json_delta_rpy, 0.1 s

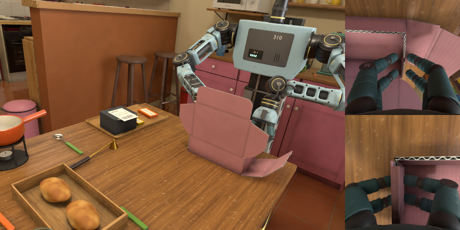R 412 -104 8, -33 -5 -94, 5 100 -7, 2, tips 19 -12 106, 19 7 104, -19 7 104, -19 -11 105. L 444 117 96, 38 -1 -93, 2 100 0, 15, tips 18 16 131, 19 -16 131, -19 -15 131, -19 14 131. Base. Camera 1305 266 521, -79 -47 -39, -55 83 10

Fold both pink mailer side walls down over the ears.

{"right": {"grip": 0.00}, "left": {"position": {"x": -1.6, "y": 0.2, "z": 3.3}, "rotation": {"roll": 0.4, "pitch": 3.1, "yaw": 0.3}, "grip": 0.14}}
